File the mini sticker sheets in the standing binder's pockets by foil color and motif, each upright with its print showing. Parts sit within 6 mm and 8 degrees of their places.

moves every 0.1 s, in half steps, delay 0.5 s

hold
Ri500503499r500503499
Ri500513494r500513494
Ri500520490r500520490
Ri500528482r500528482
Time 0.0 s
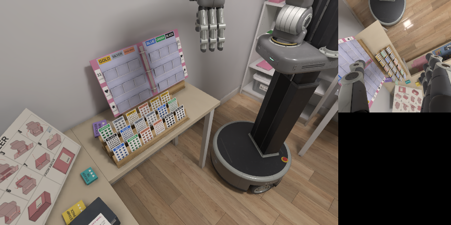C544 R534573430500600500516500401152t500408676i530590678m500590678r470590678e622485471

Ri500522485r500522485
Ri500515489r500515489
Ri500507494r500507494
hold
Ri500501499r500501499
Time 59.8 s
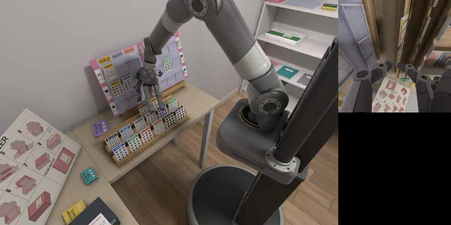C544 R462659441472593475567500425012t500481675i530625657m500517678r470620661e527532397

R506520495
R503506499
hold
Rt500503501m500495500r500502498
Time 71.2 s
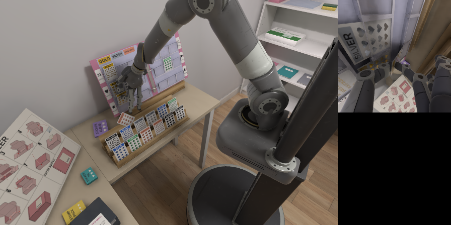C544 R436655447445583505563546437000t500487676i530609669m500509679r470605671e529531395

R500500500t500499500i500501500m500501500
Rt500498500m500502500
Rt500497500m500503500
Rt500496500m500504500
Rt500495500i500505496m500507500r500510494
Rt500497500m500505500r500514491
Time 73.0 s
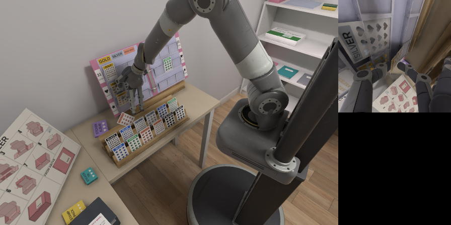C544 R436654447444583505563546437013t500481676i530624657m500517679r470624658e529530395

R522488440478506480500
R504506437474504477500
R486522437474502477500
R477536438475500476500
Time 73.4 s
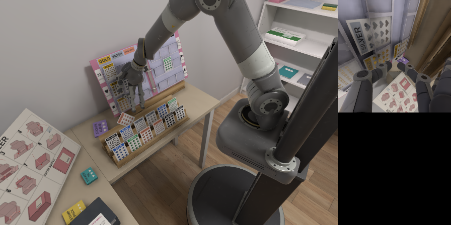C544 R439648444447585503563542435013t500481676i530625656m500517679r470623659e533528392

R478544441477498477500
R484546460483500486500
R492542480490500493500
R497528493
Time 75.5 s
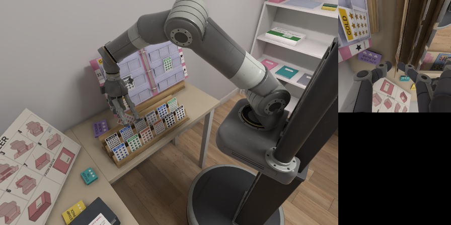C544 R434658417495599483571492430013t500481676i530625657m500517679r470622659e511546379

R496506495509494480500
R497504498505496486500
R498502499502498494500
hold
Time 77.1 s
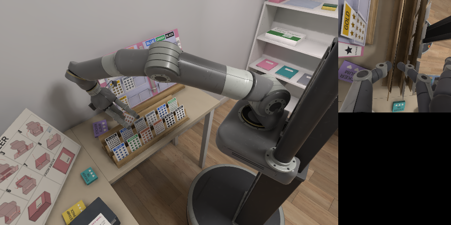C544 R437665416538592504572473436013t500481676i530625657m500517679r470622659e496571375

Rm500493500
Rt500506499m500493499r500503497
R500498500t500506499
R497484498t500503499i500498502m500495498r500503498
R492468497t500503499i500494505m500493497r500499501
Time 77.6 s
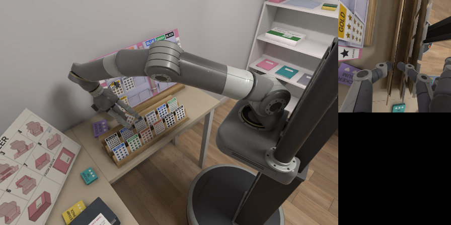C544 R438667416538592504572473436012t500481676i530625657m500516679r470622659e496570375

R488460496i500493506r500496503
R488456496t500504498i500493506m500493497r500494505
R492448497497502508500i500492506r500494505
R498436499496504517500i500493505r500494505
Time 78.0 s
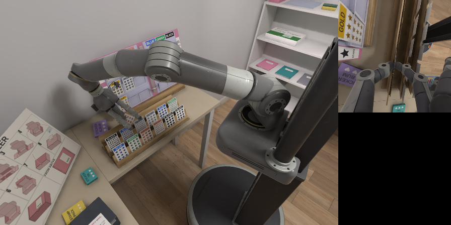C544 R438666416538592504572473436000t500488676i530625657m500509679r470621660e496570375

R508424506492504526500i500496503r500496503
R516422516488504531500i500495503r500498501
R534438543490506532500
R550464571490506532500r500499500
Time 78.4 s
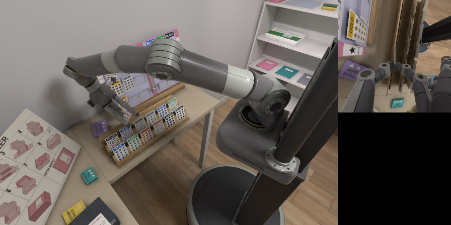C544 R436658415538592504572473436000t500488676i530619662m500508678r470618663e497568375

R557484586490504529500i500496502r500496503
R561494591492504526500r500494504
R561498591492504526500
R561498591492504526500r500498501
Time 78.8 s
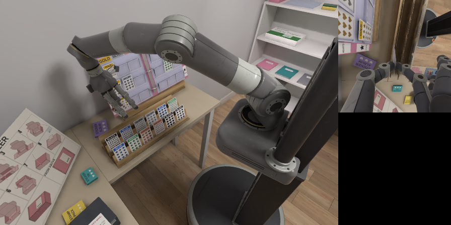C544 R436643416521598498574483435000t500489675i530612667m500508678r470613667e507551375

R562498594492504526500r500499500
R560500593492504526500r500499500
R554512591493504524500
R542524587494504523500
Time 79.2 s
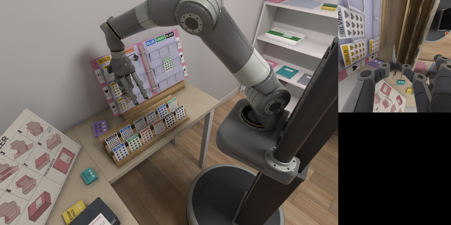C544 R448638434498600491574495433000t500489675i530606670m500508678r470610669e522535382

R516538565495502514500
R497546539
R489534516
R493518507
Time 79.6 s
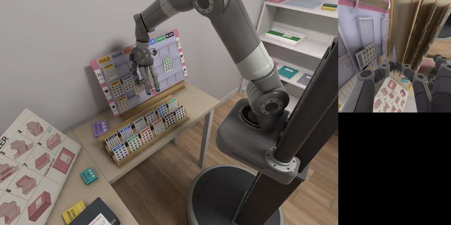C544 R461638454477596485572506431000t500489675i530606671m500508678r470607670e532529394

hold
hold
hold
R496504499503500502500
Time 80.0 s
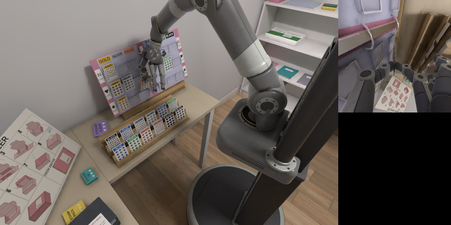C544 R466646468467593481570511430000t500489675i530606671m500508678r470606670e530532406

R493510500508502503500
R494512501
R496512502502500501500
R498512503
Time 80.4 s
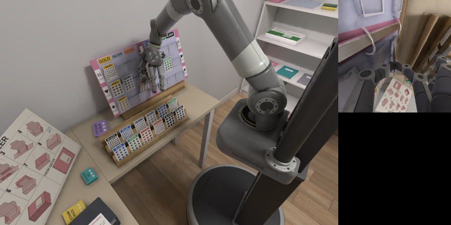C544 R465648469467593482570511429000t500489675i530606671m500508678r470606670e529534407

R499512502502500501500
R502512497510500510500
R505512493519500518500
R501506498526500523500
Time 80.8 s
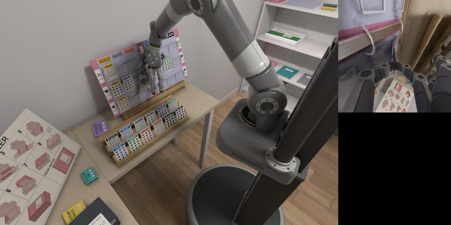C544 R464650469466593485569514429000t500489675i530606671m500508678r470606670e528534406

R497504505526500523500
R495506507521500519500
R498506506516500516500
R499504504512502511500
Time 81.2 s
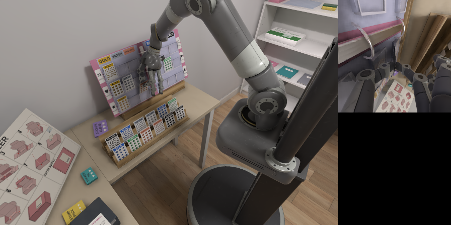C544 R463653469463592488569519430000t500489675i530606671m500508678r470606670e529534406

R499502502508502506500
hold
hold
hold
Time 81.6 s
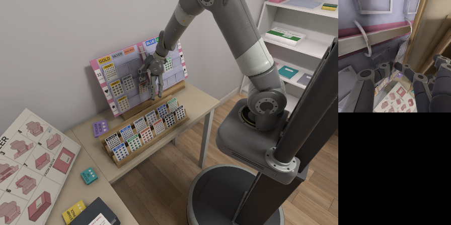C544 R462654470449586504564541436000t500488676i530606671m500509678r470606670e536528405

R500500500t500503499m500496499
Rt500499500m500499500
Rt500498500m500502500
R500500500t500497500m500503500
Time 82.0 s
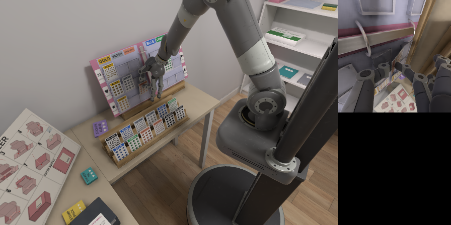C544 R462654471444583509562549438000t500487676i530606671m500509678r470606670e538527405

Rt500497500m500504500
Rt500495500i500505497m500507500r500505497
Rt500497500i500512492m500505500r500512492
Ri500513491r500513491
Rt500499500i500512491r500512491
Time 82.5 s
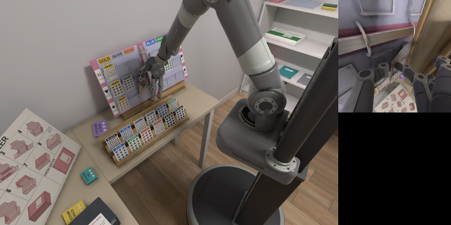C544 R462654471444583509562549438002t500485677i530606671m500510679r470606670e538527405

Ri500509493r500508494
Rr500505496
R501498498t500499500r500503498
hold
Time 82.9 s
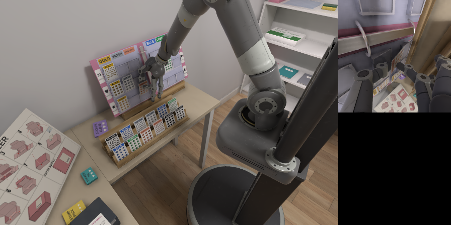C544 R462654471444583509562549438011t500482676i530610668m500516678r470611668e538527405

Ri500501499
R501492498r500501499
R503476499
R508462491494500498500
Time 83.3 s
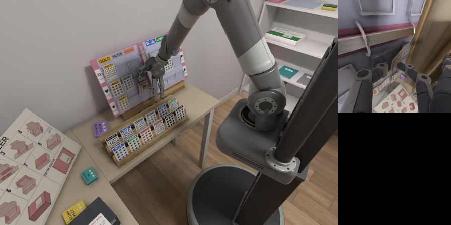C544 R462654471444583509562549438012t500482676i530623658m500517678r470624658e538527405

R523460474486502493500
R537472457479504488500
R548486445474504482500
R554504440472502478500
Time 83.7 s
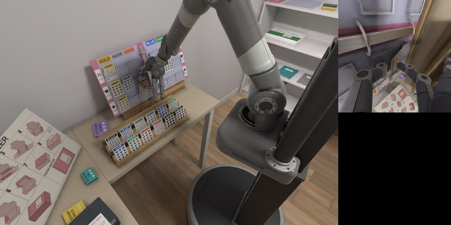C544 R463654470444583509562549438012t500481676i530624657m500517678r470624657e538527404

R554526435473500476500
R553544434473500476500
R549556436473500476500
R540558450479500481500
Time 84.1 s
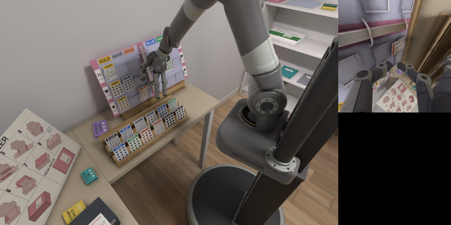C544 R467646465448586503562540433012t500481676i530625657m500517678r470625657e544523400

R526556469486500488500
R512542486
R505526496497498498500
R501512498
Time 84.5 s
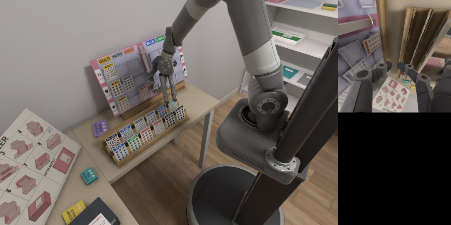C544 R479651451462592485566515426013t500481676i530625657m500517678r470625657e544522398

R500504500
hold
hold
R503516495501500498500
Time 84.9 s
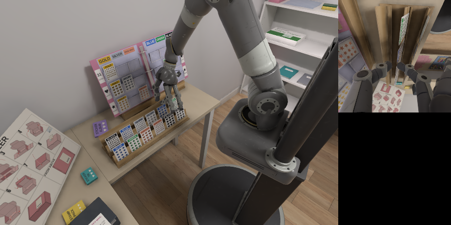C544 R485662443471592475566501425013t500481676i530625657m500517678r470625657e538526400

R508532488
R511538488
R511534491
R507522493
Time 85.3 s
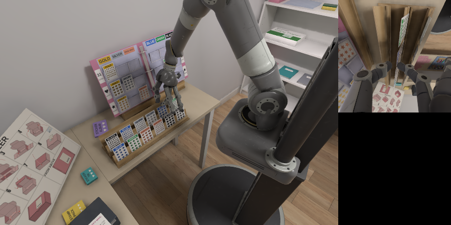C544 R486664443472592474567500426013t500481676i530625657m500517678r470625657e536527401

hold
hold
Rt500505500m500495500
Rt500506500m500494500
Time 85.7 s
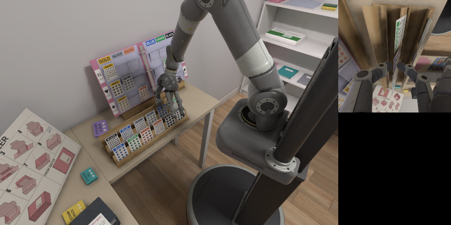C544 R487670441472593475567500426013t500481676i530625657m500517678r470625657e534529402

hold
Rt500506500m500494500
R500496500t500506500m500495500
R499484502t500503499i500499501m500495498r500499501
R498470503t500503498i500493506m500493496r500495505
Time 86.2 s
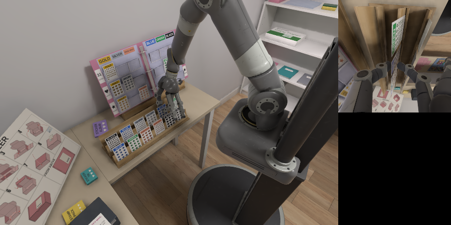C544 R488672440472593475567500426011t500481676i530625657m500516678r470625657e533530403

R499458502r500493506
R499448502502500501500t500506498i500492506m500492497r500492506
R499430502503500502500i500492506m500493498r500495504
R499414504505500503500i500492506r500498501
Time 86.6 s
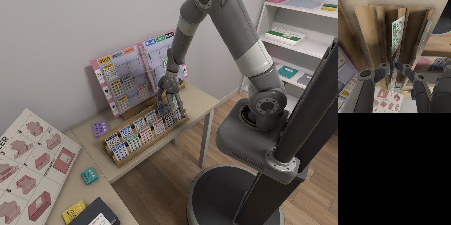C544 R488672440472593475567500426000t500488676i530625657m500510679r470625657e533530403

R501408520505500503500i500492505r500501499
R502412540503498502500i500493504
R501428562503498502500
R503442580503498502500i500497502
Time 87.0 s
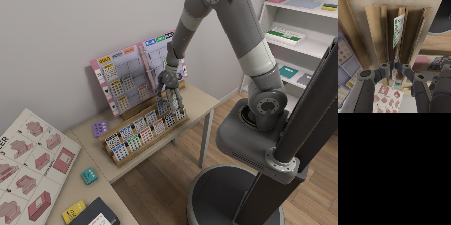C544 R487663441472593476567501426000t500488676i530618662m500509678r470616664e539525399

R502450589
R502456592501498503500
R502458592502498504500
R503456590503498502500
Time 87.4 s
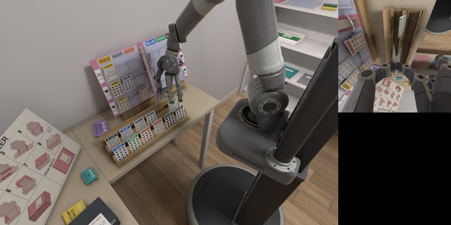C544 R488644445469593479567505426000t500489676i530608669m500509678r470610669e552519395

R503454590503498502500
R502458592503498502500
R497474593503498502500
R490494585
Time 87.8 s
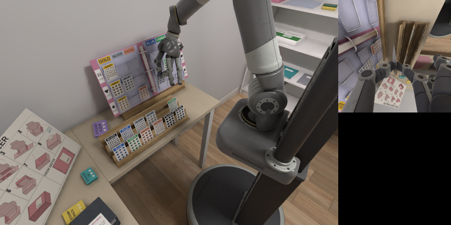C544 R488632464468593480568508427000t500489676i530606671m500509678r470610669e550520400

R484518562
R482534536
R487530515503500502500
R494518505
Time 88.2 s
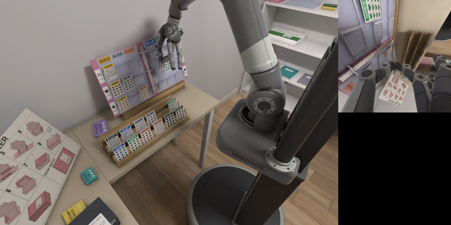C544 R489622484467593481569510428000t500489676i530605671m500509678r470610669e545525409

R499506502
hold
hold
hold
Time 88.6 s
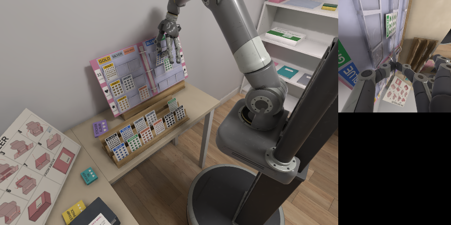C544 R487624498467593481570510429000t500489676i530605671m500509678r470610669e538533420

R499504502499500502500
R495510504
R495514504
R496514502
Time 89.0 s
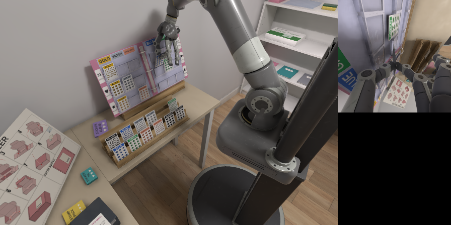C544 R486627499467593483570512429000t500489676i530605671m500509678r470610669e537534421

R499512502
R499512502501500503500
R502512497510500510500
R506510492521500519500
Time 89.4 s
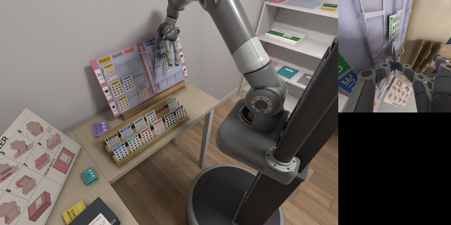C544 R485628499466592482570512429000t500489676i530605671m500509678r470610669e537534421

R503506495525500524500
R498504503526502523500
R495506507524502519500
R495506504519500515500
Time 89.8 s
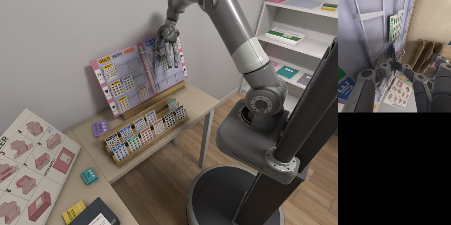C544 R485631500464592483569514429000t500490676i530605671m500509678r470610669e536535422

R498506503512500511500
R501504503507500507500
hold
hold
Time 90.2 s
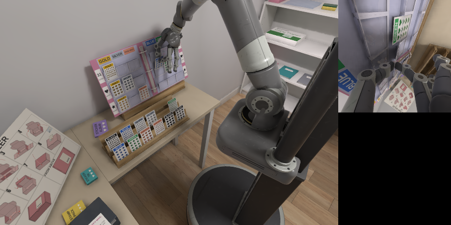C544 R485632500449586500565538434000t500489676i530605671m500509678r470610669e543528416

hold
Rt500505498m500494498r500503498
Rt500502499m500498499r500501499
Rt500499500m500501500r500501500
